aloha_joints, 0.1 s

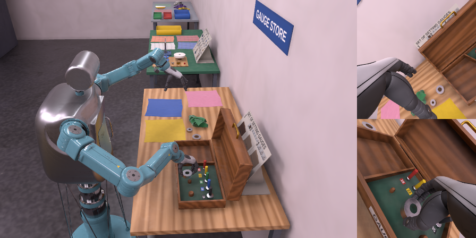R joints 67 33 -79 94 41 -61 48, 545 -110 92, 0 0 -100, 94 33 0, 43, tips 15 15 125, 24 73 125, 7 73 125. L joints 90 54 -55 108 68 -97 45, 507 276 383, 0 0 -100, -100 0 0, 96, tips 15 12 123, 21 -106 124, 4 -106 125. Torso joints 378. Base. Camera 416 -1245 1143, 6 84 -53, 100 -7 0
[1.574, 0.937, -0.952, 1.880, 1.188, -1.695, 0.791, 1.00, 0.015, 0.012, 0.123, 0.021, -0.106, 0.124, 0.004, -0.106, 0.125, 1.172, 0.583, -1.374, 1.649, 0.713, -1.056, 0.830, 0.44, 0.015, 0.015, 0.125, 0.024, 0.073, 0.125, 0.007, 0.073, 0.125, 0.378, 0.000, 0.000, 0.000]

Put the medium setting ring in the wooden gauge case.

[1.574, 0.937, -0.952, 1.881, 1.188, -1.695, 0.792, 1.00, 0.015, 0.012, 0.123, 0.021, -0.106, 0.124, 0.004, -0.106, 0.125, 1.150, 0.568, -1.377, 1.573, 0.706, -0.998, 0.797, 0.29, 0.016, 0.032, 0.122, 0.023, 0.065, 0.123, 0.007, 0.065, 0.123, 0.378, 0.000, 0.000, 0.000]
